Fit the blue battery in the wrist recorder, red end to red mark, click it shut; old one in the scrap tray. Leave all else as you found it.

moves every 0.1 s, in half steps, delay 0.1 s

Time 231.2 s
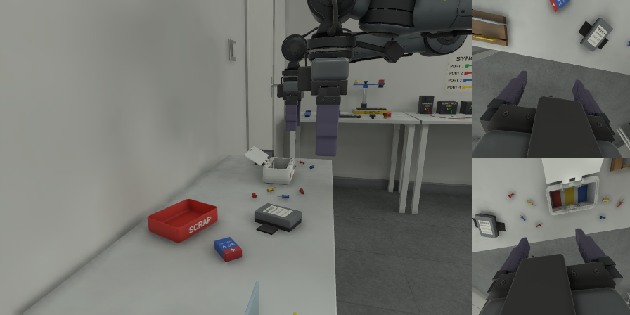C514 R541536474500600500528500596094e630476461 L535527371500600500527500596094e620480339

hold
B502503497
B509510491
B518519482
B526527472
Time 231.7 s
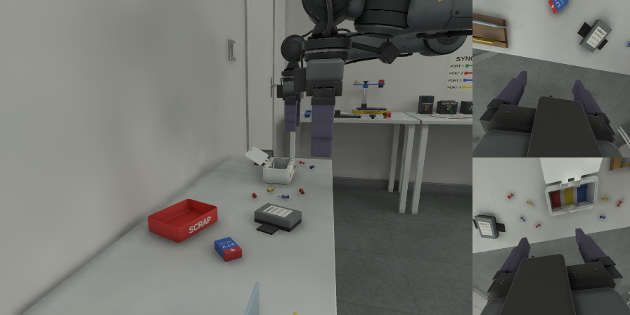C514 R539536474500600500530500595094e627476458 L531528371500600500530500595094e614480337

B533534465
B538540460
B541543456
B543544455
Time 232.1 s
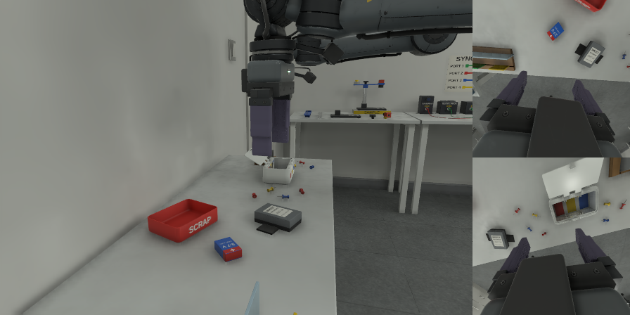C514 R529536475500600500540500592094e618476452 L511527374500600500540500592094e594480332

B543543455
B540541458
B536537462
B530531468
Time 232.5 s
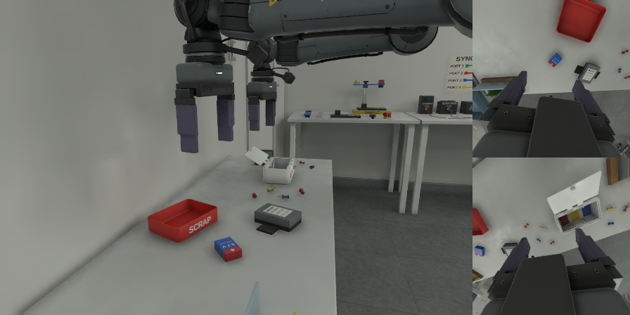C514 R516535478500600500553500585094e599476441 L483527381500600500553500585094e556480327

B522523476
B513515485
B505506494
hold
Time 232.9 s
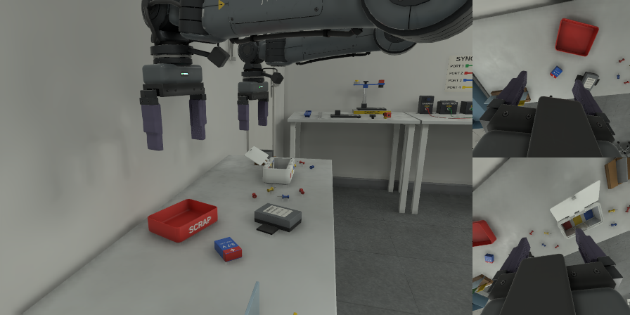C514 R512535480500600500557500582094e593476439 L474527384500600500557500582094e544480326

hold
hold
hold
hold
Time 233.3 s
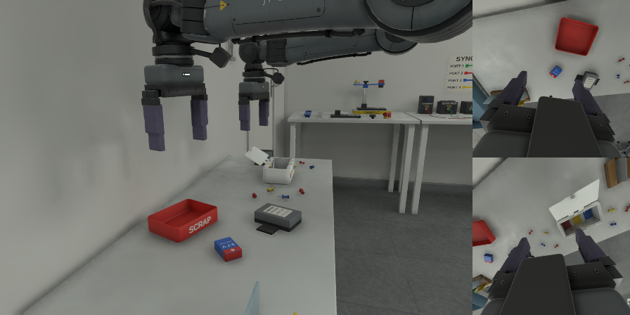C514 R513536480500600500557500582094e593476439 L475527384500600500557500582094e544480327

hold
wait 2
Le509500511
hold
Le510500515
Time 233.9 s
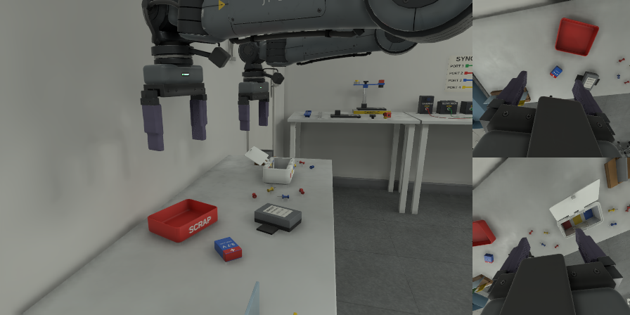C514 R513536480500600500557500582094e593476439 L474527384500600500557500582094e545480327

R501504490500500500484 L504506500504500503460
R505514468 L518518504513502507460
R510528435 L535534506522506511460
R513540408500502500500 L551550506530508518500
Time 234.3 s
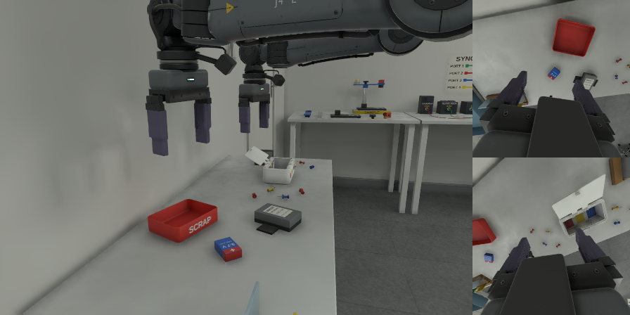C514 R514539473500600500557500582084e596477436 L478531385495599509559495581094e554480327

R514544394 L558558509537508521500e596482451
R515546387 L560558510540508523460e589476446
R513548388500502500500 L561558512540508523460e579472445
R514548389 L561558512539508524460e569470451
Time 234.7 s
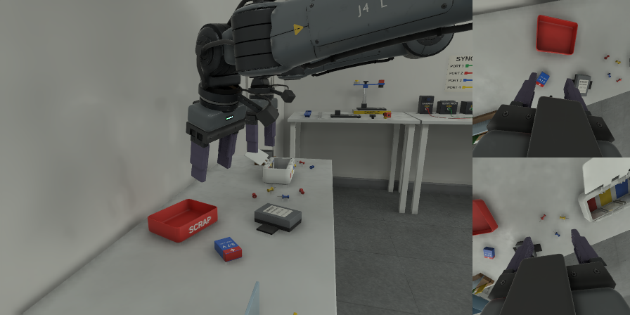C514 R517549448500600500558500581078e604479428 L491544387481591537565484574043e573475316

R515548391 L561556512539508524460
R513548392 L560556510537506525472
R513548399498502501500 L553558514529506520500
R512548411 L543562524518504513500
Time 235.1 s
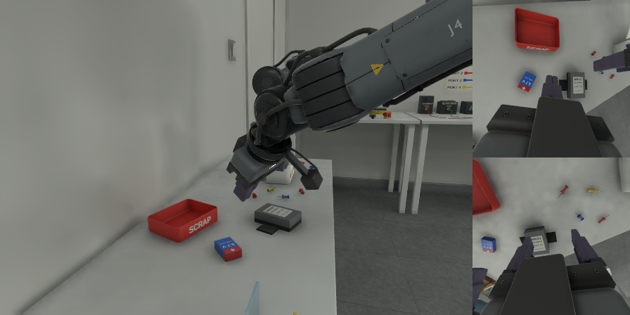C514 R520558427500600500559500581078e606479424 L503555389470576558572478566000e581471310

R509544429 L533560530508502507500
R506534453 L523548526504500503500
R502522471 L514530517
R499508487500500500500 L506514506
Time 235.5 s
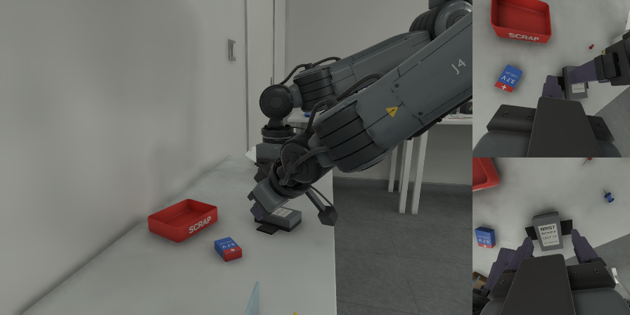C514 R522568413500600500560500580078e605479418 L510567395467570563573477564000e580472314

hold
R501500502
hold
L500500500
